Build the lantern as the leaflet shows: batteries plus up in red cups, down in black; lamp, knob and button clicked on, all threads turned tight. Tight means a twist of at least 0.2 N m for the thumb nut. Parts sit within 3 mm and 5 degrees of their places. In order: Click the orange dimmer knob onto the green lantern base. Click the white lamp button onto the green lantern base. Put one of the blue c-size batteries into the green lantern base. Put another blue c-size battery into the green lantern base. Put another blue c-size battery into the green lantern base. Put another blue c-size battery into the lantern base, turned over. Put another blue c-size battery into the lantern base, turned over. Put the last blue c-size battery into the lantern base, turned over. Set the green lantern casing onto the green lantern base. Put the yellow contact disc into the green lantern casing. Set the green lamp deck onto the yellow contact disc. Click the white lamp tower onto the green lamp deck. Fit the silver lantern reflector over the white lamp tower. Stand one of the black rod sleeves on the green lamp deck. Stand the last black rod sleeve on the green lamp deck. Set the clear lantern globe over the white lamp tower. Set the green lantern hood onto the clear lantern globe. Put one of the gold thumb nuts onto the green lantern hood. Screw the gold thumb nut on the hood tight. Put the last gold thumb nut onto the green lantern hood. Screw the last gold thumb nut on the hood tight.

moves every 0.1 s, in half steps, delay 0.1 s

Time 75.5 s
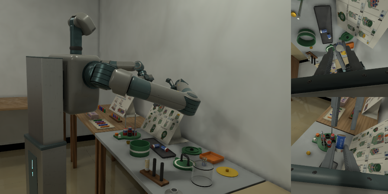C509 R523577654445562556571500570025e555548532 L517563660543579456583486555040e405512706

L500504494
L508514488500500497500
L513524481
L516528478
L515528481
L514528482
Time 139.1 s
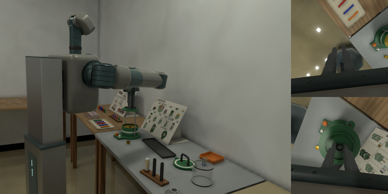C509 R477588674500600500563500577023e521526601 L392567696500600500600500494016e309512694

hold
R502498496
R502498496
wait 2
R500498497
R500502497
R497506497
R497510497
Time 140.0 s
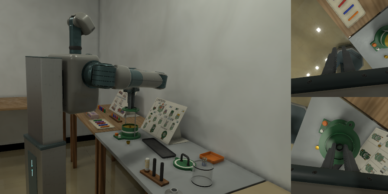C509 R477589674500600500564500577023e521527601 L392567696500600500600500494016e309512694

R497510497
R497510497500502500500
R499510496
R499512496
R500512497
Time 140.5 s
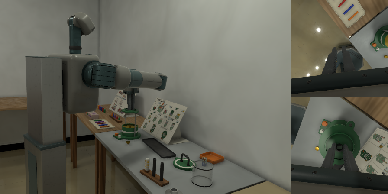C509 R477591674500600500564500577023e521528601 L392567696500600500600500494016e309512694

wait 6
R499496496
hold
hold
hold
R500512497
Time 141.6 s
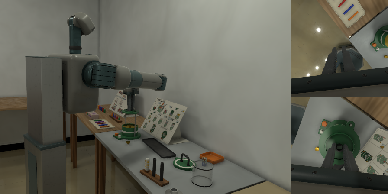C509 R477593674500600500564500577023e521529601 L392567696500600500600500494016e309512694

R500528497
R499542496
R500546497
R499546498
R499546496
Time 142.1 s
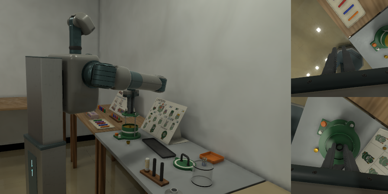C509 R477599674500600500564500577023e520532601 L392567696500600500600500494016e309512694

R499546496
R500546497
R500546497
R500546497
R500546497
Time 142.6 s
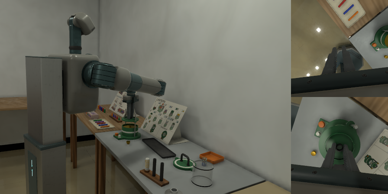C509 R477609674500600500564500577023e520538600 L392567696500600500600500494016e309512694

R497544497
R499536496
R500526497
R500518497
R500514497
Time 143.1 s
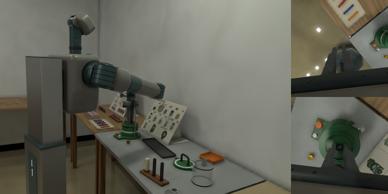C509 R477618674500600500564500577023e518543600 L392567696500600500600500494016e309512694

hold
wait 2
R499498496
hold
hold
R500500497500500500513
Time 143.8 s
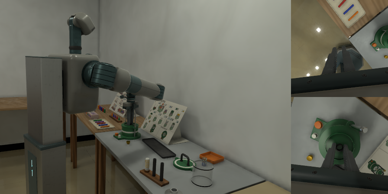C509 R477620674500600500564500577023e518544600 L392567696500600500600500494016e309512694

hold
hold
hold
R500486497
R500464497
R500436497
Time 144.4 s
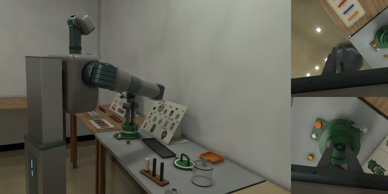C509 R477619674500600500564500577036e518544600 L392567696500600500600500494016e309512694

R500412494
R505394482
R515384463
R526380442
R533382428
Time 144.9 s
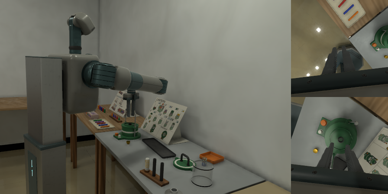C509 R478600671500600500564500577036e522535599 L392567696500600500600500494016e309512694

R538390416
R543402406
R548420394
R553438382
R556456373
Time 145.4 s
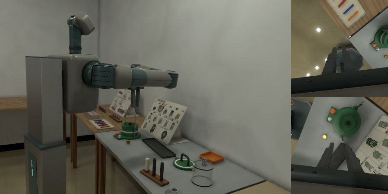C509 R486580654500600501564499577036e536523587 L392567696500600500600500494016e309512694

R559468371
R560474368
R560476368
R560476368
R561476369e550480369
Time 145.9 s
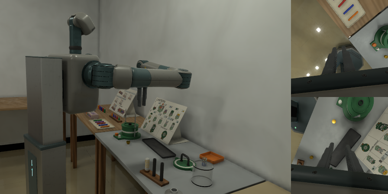C509 R499573628500600501564499577036e550520564 L392567696500600500600500494016e309512693

R560476368e540466364
R558476369e533466359
R558476369e527474352
R558478369
R555480380
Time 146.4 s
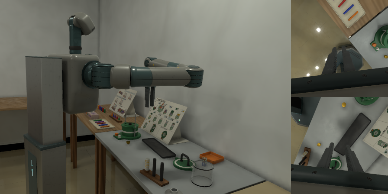C509 R511569602500600501564499577036e559514535 L392567696500600500600500494016e309512693

R545482397
R533486426
R517492456
R507496481
hold
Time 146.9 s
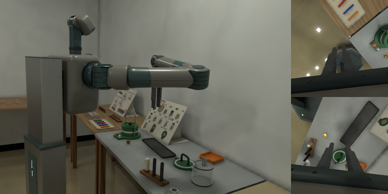C509 R519566585500600501564500577036e560513512 L392566696500600500600500494016e309513694

hold
hold
B500501499
B498508496
B496522489
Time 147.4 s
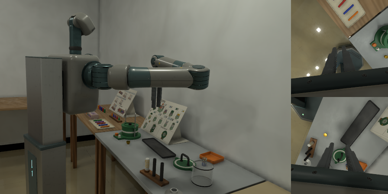C509 R519566584500600500564500577036e560513512 L393567696500600500600500493016e309513694

B493538481
B492550475
B490556472
B490557472
B491551474
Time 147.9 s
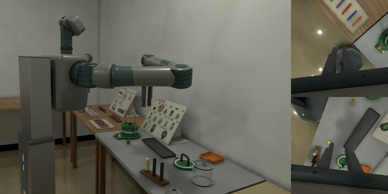C509 R502565589500600500570500571036e541513513 L385567710500600500599500486016e303513711

B494540480
B496525487
hold
hold
hold
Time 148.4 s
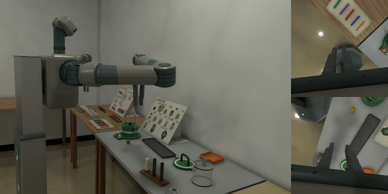C509 R493566593500600500574500568036e523514514 L382567720500600499598500481016e299512728

hold
hold
hold
hold
hold
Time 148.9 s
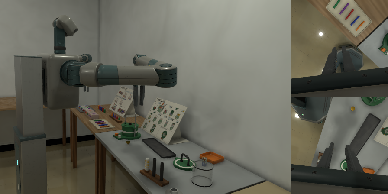C509 R493566592500600500574500568036e524513514 L382567719500600500598500481016e299513727

hold
E496501
E477503
E446507
E412511
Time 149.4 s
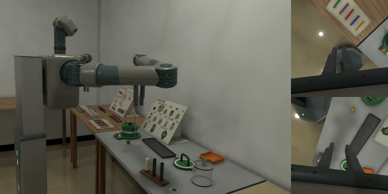C509 R493566592500600500574500568036e524513514 L382567719500600500598500481016e299513727

E389514
E383514
E397513
E429509
hold
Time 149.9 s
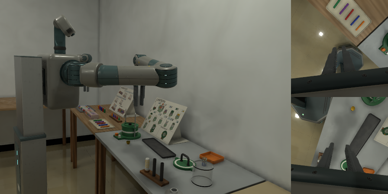C509 R493566592500600500574500568036e524513514 L382567719500600500598500481016e299513727

hold
hold
hold
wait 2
R503512480500500500503
R508526458
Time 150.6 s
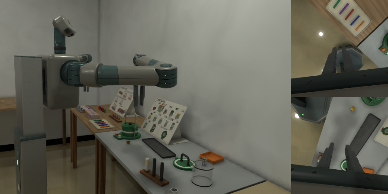C509 R493566592500600500574500568036e524513514 L382567719500600500598500481016e299513727

R516544431
R521556411
R523564397
R526568393
R526568393
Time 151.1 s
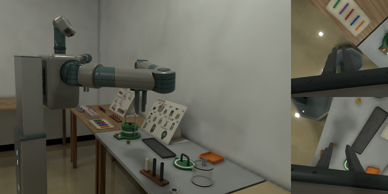C509 R496574579500600500574500568039e519519498 L382567719500600500598500481016e299513727

R526570393
R526570393
R526570393
R526568393
R526568393
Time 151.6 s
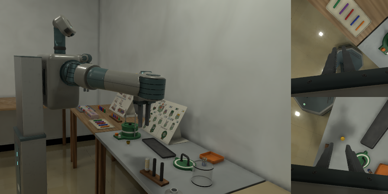C509 R502589558500600500574500568039e505523473 L382567719500600500598500481016e299513727

R526568393
R525570395
R521566405
R518562421
R511556446
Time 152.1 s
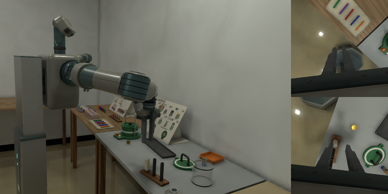C509 R508604536499600500574500568039e489520455 L382566719500600500598500481016e299513728

R506548470
R501532488
R500516496
hold
hold
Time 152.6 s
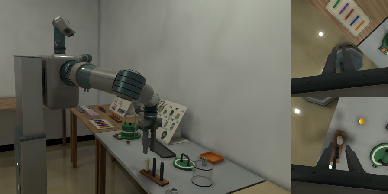C509 R509613529500600500574500568039e486519452 L382567719500600500598500481016e299513728

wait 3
R498498502
hold
R498498502
hold
hold
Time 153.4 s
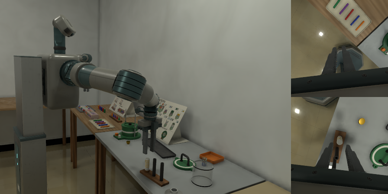C509 R509613530500600500574500568039e486519452 L382567719500600500598500481016e299513728

R496518502
R494536504
R494550506
R496550506
R496548502
R496544500
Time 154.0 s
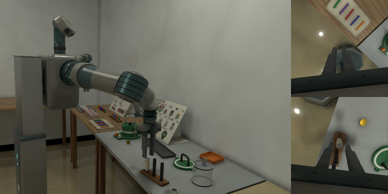C509 R509620531500600500574500568039e489521454 L382567719500600500598500481016e299513728

R498540498
R498536498
R498524500
R498512500
hold
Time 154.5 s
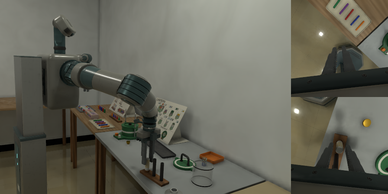C509 R508629531500600500574500568039e491524456 L382567719500600500598500481016e299513728

hold
hold
R498498498502500500461
hold
hold
R500500500
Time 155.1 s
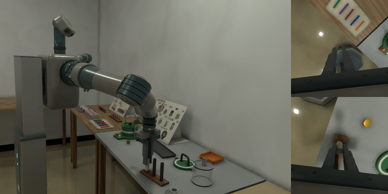C509 R508629530500600500574500568021e490524456 L382567719500600500598500481016e299513728

R500488500
R500466500
R500434500
R498408500
R493394516
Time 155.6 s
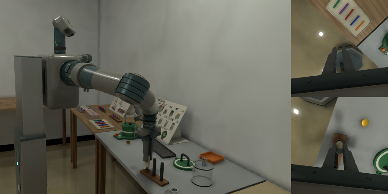C509 R509623531500600501574499568021e489523455 L382567719500600500598500481016e299513728

R488394545
R482406577
R477424605e576522570
R474438621
R471444627
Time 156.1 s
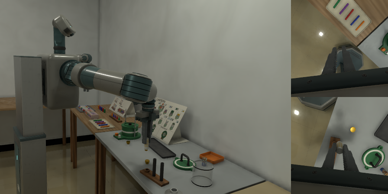C509 R506604543500600501574499567021e493522458 L382567719500600500598500481016e299513728

R469444629
R469446629
R469446629
R471446629500500500500e578502650
R471448629e570490652
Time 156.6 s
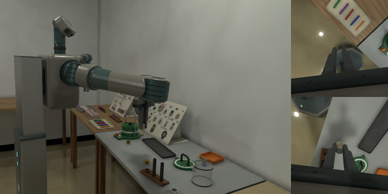C509 R500593570500600500574500567021e512526483 L382567719500600500598500481016e299513728

R471446629
R469448629
R469446627
R471446627
R471446627
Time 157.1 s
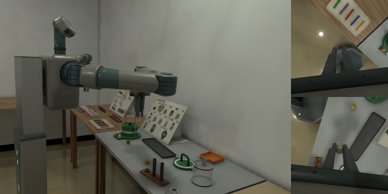C509 R494582597500600500574500567021e524523515 L382567719500600500598500481016e299513728

R471446627
R471448627
R471446627
R471448627e483462639
R471448627
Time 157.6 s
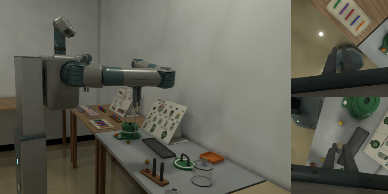C509 R488571624500600500574500567021e526518545 L382567719500600500598500481016e299513728

R471454627
R471466629
R471486631
R471512631
R473536627
